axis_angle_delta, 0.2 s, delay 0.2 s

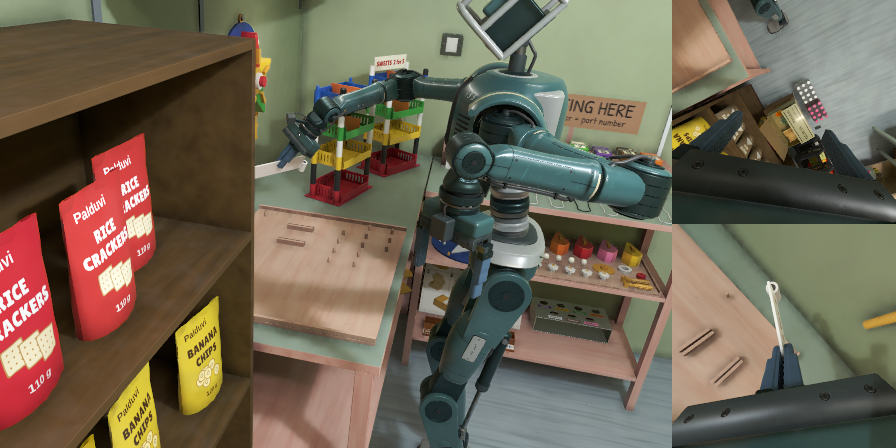R 635 -124 1017, 58 19 -79, 75 -50 44, 3. L 121 559 1113, 1 0 -100, -80 61 -1, 110. Base. Camera 143 1417 1580, 18 -89 -42, -97 -23 7

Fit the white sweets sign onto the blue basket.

right position: -0.4 -2.6 4.5; rotation: 0.10 0.10 -0.99 17.9; gripper: 0.0
left position: 0.0 0.0 0.0
base: 0.0 0.0 0.0
